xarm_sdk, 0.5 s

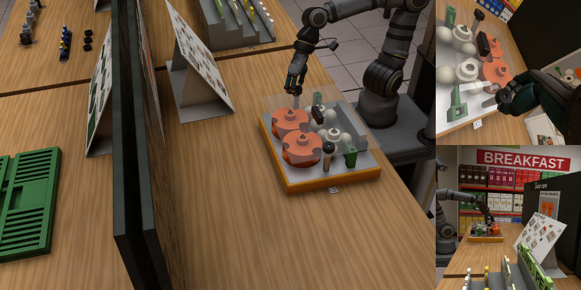R 368 35 138, -2 0 -100, 79 61 -2, 24, tips 11 21 104, 18 60 105, 3 56 105. Base. Camera 756 1114 949, -9 -74 -67, -98 19 -8
arm.set_servo_cartesian([367.6, 34.8, 137.9, -179.0, -0.6, 127.8])
arm.set_gripper_position(252)
arm.move_thumb(10.9, 21.5, 103.9)
arm.move_index(17.9, 59.6, 104.7)
arm.move_middle(3.4, 56.4, 104.9)
base.move(0.0, 0.0, 0.0)

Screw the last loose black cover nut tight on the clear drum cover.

arm.set_servo_cartesian([367.9, 38.5, 140.7, -179.6, 0.0, 52.1])
arm.set_gripper_position(91)
arm.move_thumb(14.6, 33.8, 101.3)
arm.move_index(16.9, 53.0, 103.3)
arm.move_middle(3.3, 51.6, 103.9)
base.move(-0.1, -0.2, 0.0)
